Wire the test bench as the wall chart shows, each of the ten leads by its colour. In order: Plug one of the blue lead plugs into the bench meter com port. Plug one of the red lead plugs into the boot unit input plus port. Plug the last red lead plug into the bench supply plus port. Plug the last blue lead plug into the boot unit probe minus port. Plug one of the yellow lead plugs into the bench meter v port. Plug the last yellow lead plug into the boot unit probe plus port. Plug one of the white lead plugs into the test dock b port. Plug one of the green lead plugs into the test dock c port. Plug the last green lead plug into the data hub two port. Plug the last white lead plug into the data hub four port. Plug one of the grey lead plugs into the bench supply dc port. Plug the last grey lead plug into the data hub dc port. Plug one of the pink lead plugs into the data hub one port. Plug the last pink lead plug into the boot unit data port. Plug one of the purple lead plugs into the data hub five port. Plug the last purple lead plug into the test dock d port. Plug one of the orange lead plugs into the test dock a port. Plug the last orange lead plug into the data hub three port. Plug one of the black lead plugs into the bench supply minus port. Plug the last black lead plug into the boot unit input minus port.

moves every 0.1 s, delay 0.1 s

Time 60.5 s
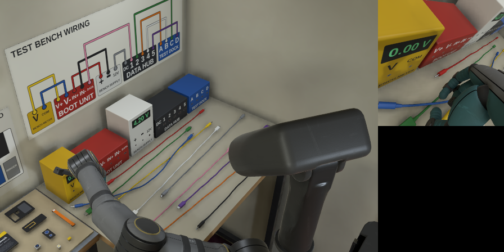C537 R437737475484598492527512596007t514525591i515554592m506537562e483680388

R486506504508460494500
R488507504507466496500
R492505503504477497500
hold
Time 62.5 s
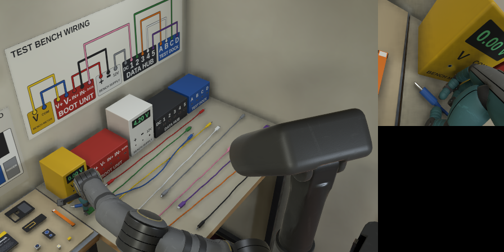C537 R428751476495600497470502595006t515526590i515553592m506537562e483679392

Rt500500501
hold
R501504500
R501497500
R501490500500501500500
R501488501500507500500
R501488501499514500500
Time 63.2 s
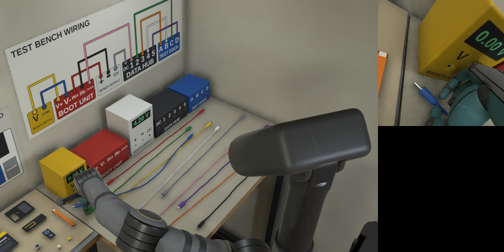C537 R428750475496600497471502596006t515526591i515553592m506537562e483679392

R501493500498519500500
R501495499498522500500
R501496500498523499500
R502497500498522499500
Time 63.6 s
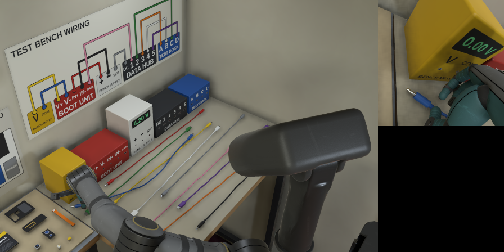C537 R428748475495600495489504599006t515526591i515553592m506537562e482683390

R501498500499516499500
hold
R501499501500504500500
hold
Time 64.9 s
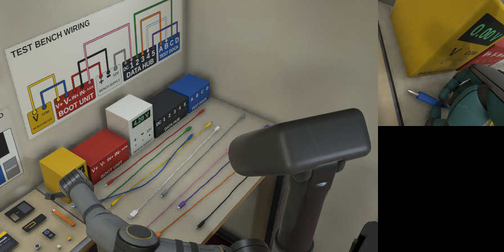C537 R429752476495600495506505600006t515526591i515553591m506537562e479690390

R500501500
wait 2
Rt500504500i500496501
hold
Rt500504499i500495500
Rt500503499i501495500
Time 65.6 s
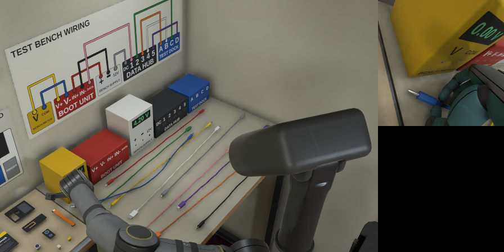C537 R429752476495600496506505600002t515529591i515550592m506537562e479690390

Ri501495500
Rt500502500i501496500
Rt500503498i500496498
Rt501513492i502487492m500500498
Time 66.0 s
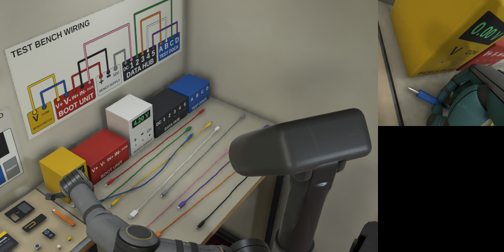C537 R429752476495600495506505600000t515531591i516546592m506537562e479690390

Rt503521485i504481485m500500497
Rt504522484i505480484
Rm500500497
hold
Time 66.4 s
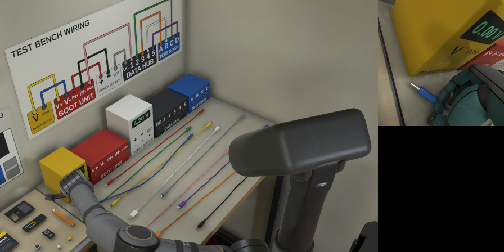C537 R429752475495600495506505600000t516533589i516544590m506537559e479690390

Rt503521485m500500497
Rt502519487i504483487
R500496501t502516490i504485490m500500497
R500487501t501514492i503487492
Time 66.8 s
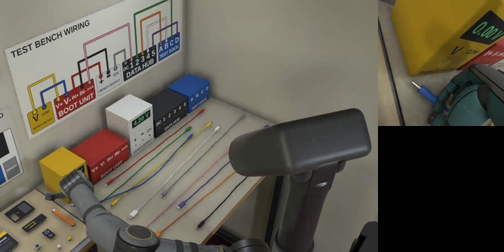C537 R429752475495600495506505600000t516533589i516544591m506537556e479690390

R507476498499505500500t501511494i502489494m500500499
R520465493499513501500t501510495i502490495m500500501
R534462490498523501500t501508496i502492496
R543464489498532502500t500505497i501495497m500500502
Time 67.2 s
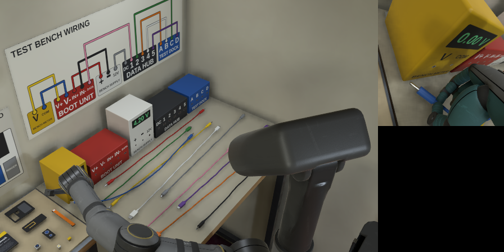C537 R431745474494600495512506599000t515532591i516544592m506537555e481686387

R543473493497539502500t500504498i501496498m499500503
R536485500497543502500
R525494504497538502500m500500502
R515499505498526501500
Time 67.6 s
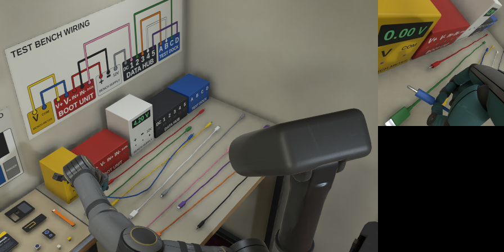C537 R443737472489599495549509587000t515531591i516544592m505537558e481686386

hold
hold
hold
hold
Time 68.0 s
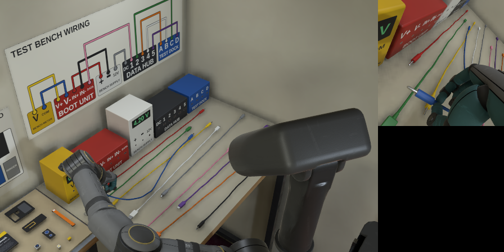C537 R445737473488599496562511577000t515531591i516544592m506537558e480687388

hold
R495505505500504503500
R489510510500508506500
R481516515500513510500
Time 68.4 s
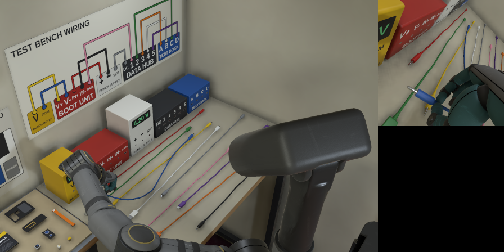C537 R445738474487599496564511576000t515531591i516544592m506537558e480687388

R477519518500515511500
R478516517500512509500
R483511515
R488505511
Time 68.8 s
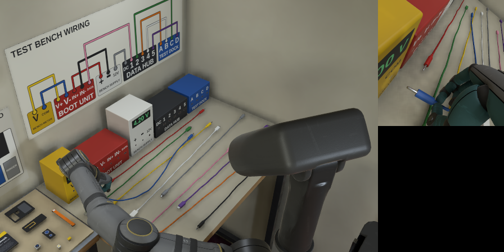C537 R437743479476597499573518566000t515531591i516544592m506537558e479692398

R491502508
R493500506t500506497i501494497m500500501
R495499505t500507496
R496499504500500501500t501508496i501493496
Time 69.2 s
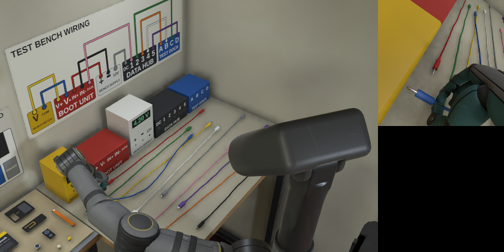C537 R434744481475597499573519566000t515531591i516544592m506537559e479694402

R497499504m500500499
R497498504t501509495i501492495
R497497503
Rt501510494
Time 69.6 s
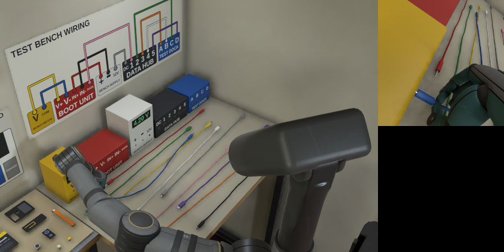C537 R434744482475597499573520566000t515531591i517544592m506537558e479694404

R498498502t501511494i501491494
Ri501490494m500500499
Rt502512493
Ri501489493
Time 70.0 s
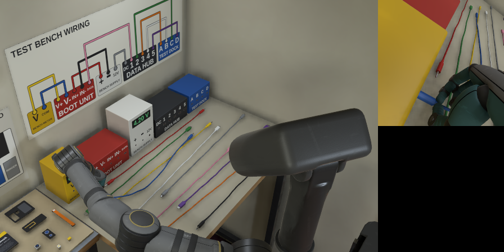C537 R433743482475597499573520566000t514532591i516544592m506537558e479694404

hold
R499500502500501500500t503513492i502488492m500500499
R497499502500504500500
R495499502500507500500t503514491i502487491
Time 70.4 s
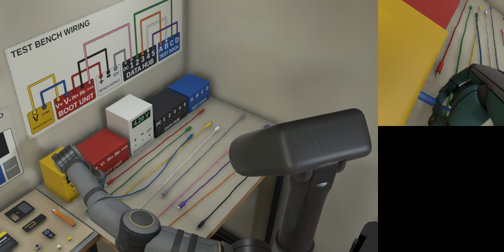C537 R433743482475597499574520565000t513532591i516544591m506537557e479694405

R493499502
R493499503500504500500t504515491
R494499504t504516490i503486490
R493500505
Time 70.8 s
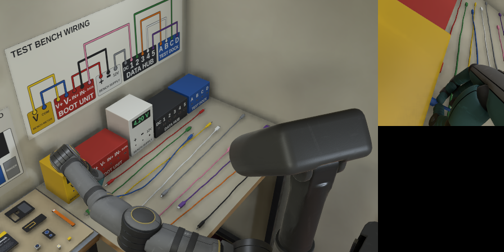C537 R432743483475597501577519561000t513532591i516544592m506537556e479696408

R492501505t505517489i504485489m500501499
R491501505
Rt505517488i504483488
hold
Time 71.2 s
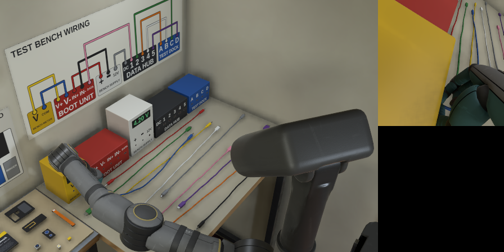C537 R430743484475597501577519560000t512533590i516545592m506538556e480697412

R498500501501498501500t506518488i504482487m500500499
R501500500501496500500t506519487i504482486
R504500500500494500500
R505499500500494500500
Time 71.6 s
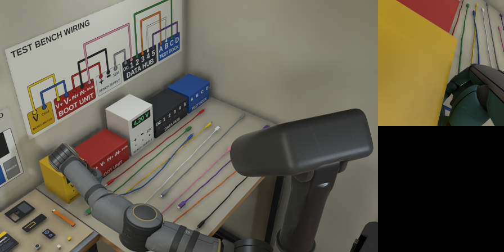C537 R431743484475597501576519563000t512533591i516544592m506538555e480696409

R505499499500495500500
R504499499t505520485i504481485m500500499
hold
Rt505521484i504481484
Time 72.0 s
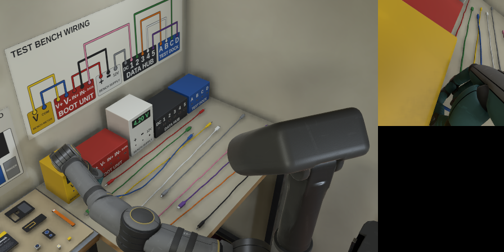C537 R431743484475597500573519566000t513533591i516544592m506538554e479695407

hold
Rt506522483i505480483
hold
R499498499500504500500t506523482i505479482m500500499
R497499499500507500500t505522484i505481484
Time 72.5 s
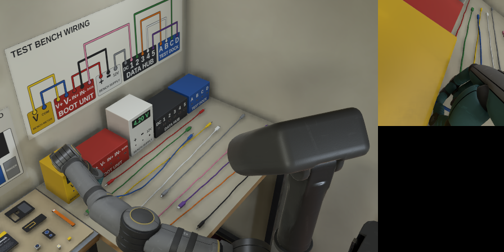C537 R431743484475597500573519565000t513533591i516544592m506538554e479695407

R496499500500507500500t505519486i504483486
R495499501t504517489i503484489m500500501
R495500502t504514491i503487491
R494500503t504511493i502489493m500500502
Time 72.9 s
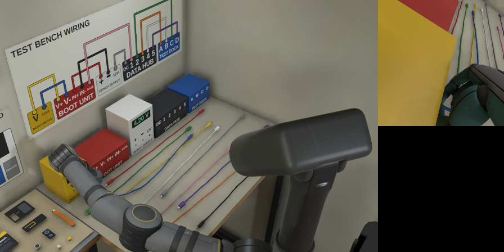C537 R431743484475597501577519561000t512533591i516544592m506537554e480697411

Rt504508495i502492495m500499502
Rt503505497i501494497m500499503
R498500501500498501500
R502500500500496501500t504507497i502492496m500500502
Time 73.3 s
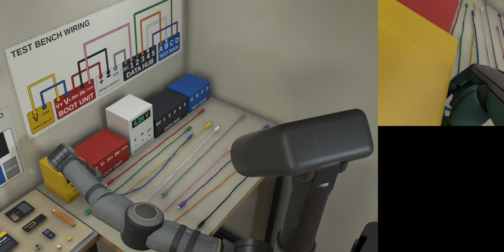C537 R430743484475597501577519561000t512533591i516545593m506536557e480697412

hold
R502500500500497500500t503508496i501490495
hold
Rt502509495i499489493
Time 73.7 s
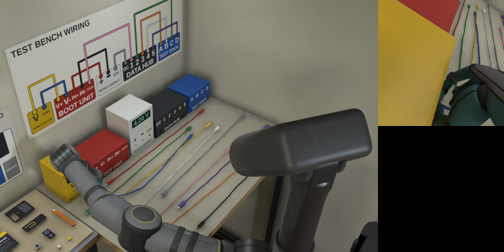C537 R431743484475597500575519563000t514533591i519545593m506537558e480696409

Rt502510494i499489492
hold
Rt503511494i501489493
Rt503507495i501493495m500500501
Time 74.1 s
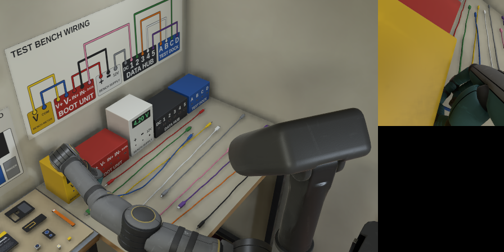C537 R431743484475597501575519563000t512533591i516544592m506537558e480696409

Rt503500498i500501498m499500503
R500500500t502496499i499506499m499500504
Rt502495500i499507500m500500504
Rt501495500i499506500m500500502
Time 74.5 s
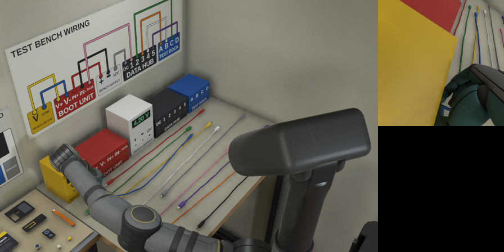C537 R431743484475597500575519563000t514530590i515549591m505536562e480696409

Rt500498500
Ri500501500
Ri500499500
R501497500
R503493499
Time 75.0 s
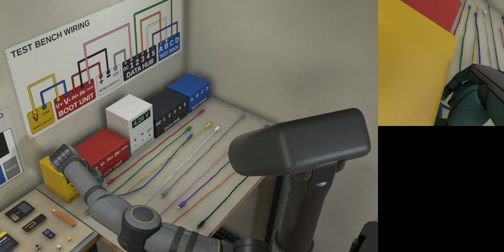C537 R431743484475597500575519563004t514528590i515551591m505536562e480696409

R507483496500499500500
R514474492500496499500
R527470486501487498500
R541471479502477496500e506461438
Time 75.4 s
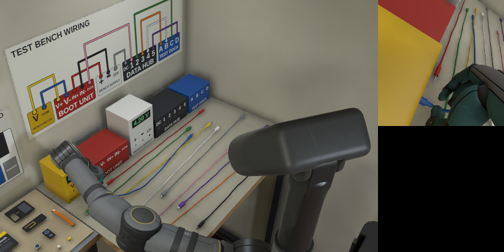C537 R433738482475597500574519565004t514528590i515551591m505536562e480693406

R553474474503468494500e516453427
R561476471504461493500
R562478472506457492500
R560478475507454493500
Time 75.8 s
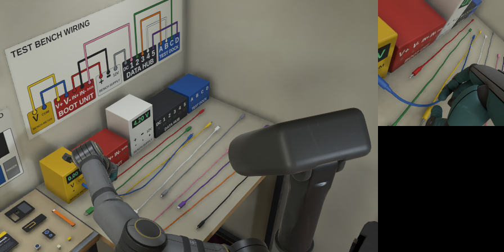C537 R450729474481598496545512589004t514528590i515551591m505536562e486676382

R552481480507456493500
R542484486506461494500
R529490492504472496500
hold
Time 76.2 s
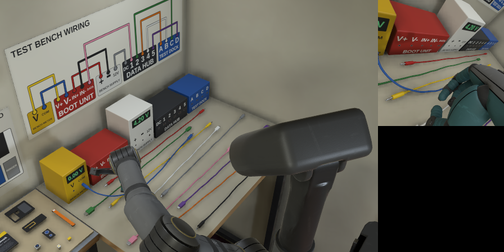C537 R464723469488599497504504600004t514528590i515551591m505536562e502660373

R508498499501492499500
hold
hold
hold
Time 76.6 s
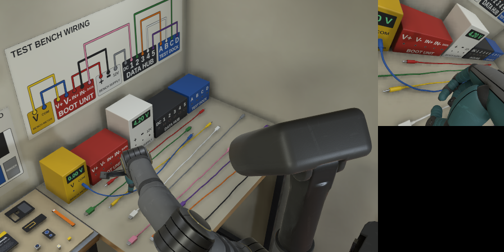C537 R466723468489599497497503600004t514528590i515551591m505536562e505658373

hold
B501495500
B503483501
B506471501
B506468502
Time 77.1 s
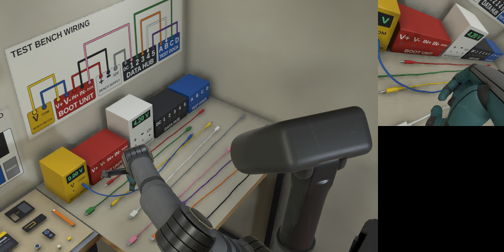C537 R469722473489599497497503600004t514528590i515551591m505536562e508658379

R500500502 B505476501
hold
hold
hold
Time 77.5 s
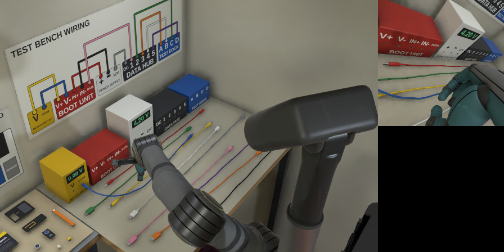C537 R471723479489599497497503600004t514528590i515551591m505536562e510658384

hold
hold
R511492495501495500500
R523484488502489499500
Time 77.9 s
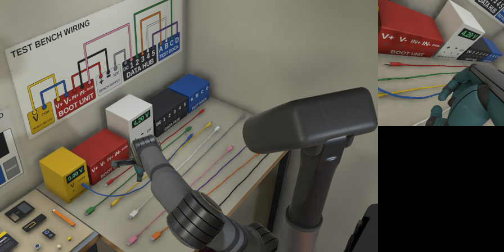C537 R471722479489599497497503600004t514528590i515551591m505536562e510658384

R536477482504479499500
R540477483505472499500
R528487495506465500500
R510501510507462500500
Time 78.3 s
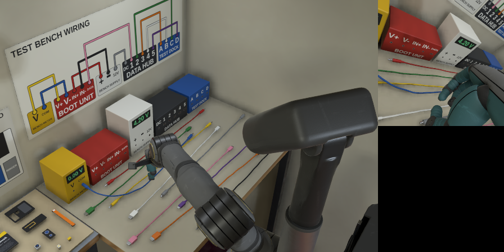C537 R482715474490599500471497596004t514528590i515551591m505536562e528650381

R490516525506466499500
R476525534505472499500
R468528538504477500500
R463526539504481502500
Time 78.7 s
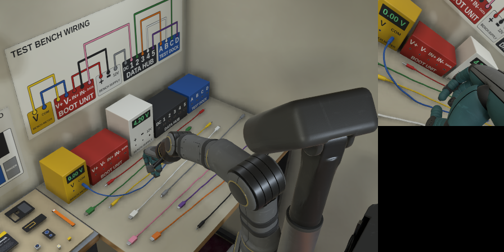C537 R478721482491600502442493581004t514528590i515551591m505536562e540643403

R460525538504483503500
R456527539504485504500
R450533542503486503500
R449537544503487502500
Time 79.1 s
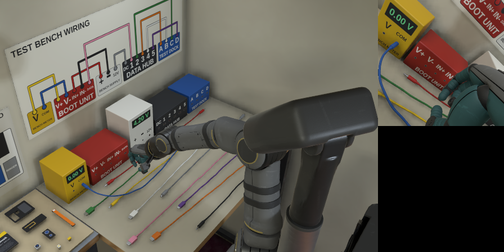C537 R465729493487599503429489569004t514528590i515551591m505536562e543648430

R453536542503488501500
R463529534502490501500
R477518522
hold
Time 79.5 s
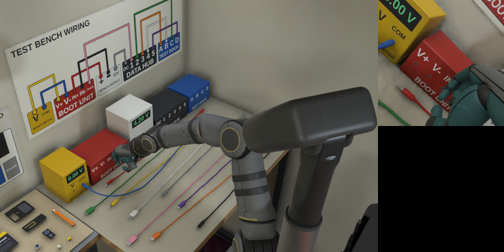C537 R452739504487599503421487560004t514528590i515551591m505536562e537660447

hold
hold
hold
hold
R499501500499508501500t500498500i500502500
